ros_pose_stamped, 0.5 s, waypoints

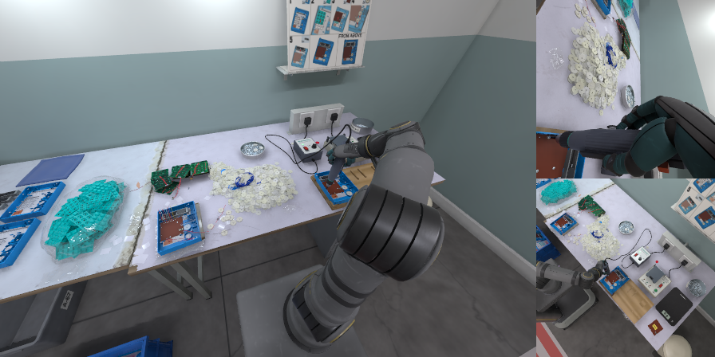R 398 -235 177, 38 -26 -89, 64 76 5, 31, tips 13 14 105, 19 58 105, 5 58 105. Base. Head -17 45. Camera 17 134 573, 68 -21 -71, -29 -96 0
pose: {position: {x: 0.3983, y: -0.2353, z: 0.1774}, orientation: {x: 0.338, y: 0.911, z: -0.058, w: 0.228}}
gripper: {position: 0.0313}
thumb: {thumb_x: 0.0128, thumb_y: 0.0141, thumb_z: 0.1048}
index: {index_x: 0.0194, index_y: 0.0581, index_z: 0.1055}
middle: {middle_x: 0.0053, middle_y: 0.0580, middle_z: 0.1055}
base: {forward: 0.0000, left: 0.0000, turn_left: 0.000}
head: {pan: -0.298, tilt: 0.787}

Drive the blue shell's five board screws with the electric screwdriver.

pose: {position: {x: 0.3981, y: -0.2352, z: 0.1779}, orientation: {x: 0.338, y: 0.911, z: -0.057, w: 0.228}}
gripper: {position: 0.0164}
thumb: {thumb_x: 0.0132, thumb_y: 0.0300, thumb_z: 0.1019}
index: {index_x: 0.0181, index_y: 0.0498, index_z: 0.1035}
middle: {middle_x: 0.0053, middle_y: 0.0505, middle_z: 0.1028}
